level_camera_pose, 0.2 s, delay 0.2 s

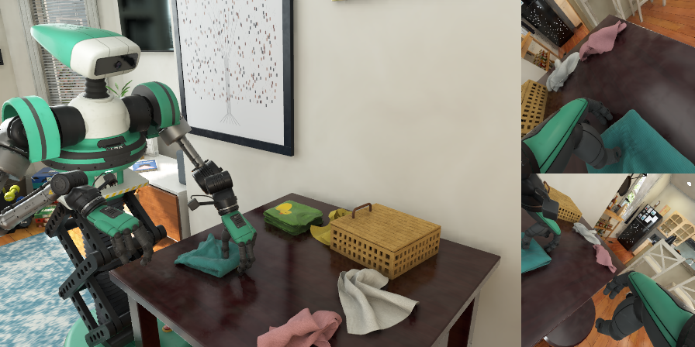R -298 466 813, 16 98 -7, 92 -18 -35, 43, tips 15 18 125, 24 76 125, 6 76 126, -10 41 66, -22 39 60. L -90 587 997, -14 98 13, -71 -19 68, 50, tips 15 -14 124, 24 -79 125, 7 -79 125, -10 -41 66, -22 -39 60. Camera 1352, -1 32 95, 100 3 0
R425617453516598493592482465043t500500500i500500500m500500500r500500500l500500500 L478647499486598513429481568050t500500500i500500500m500500500r500500500l500500500

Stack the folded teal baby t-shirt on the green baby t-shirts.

R425617453516598493592482465044r500499500 L477648499486598513429481568050
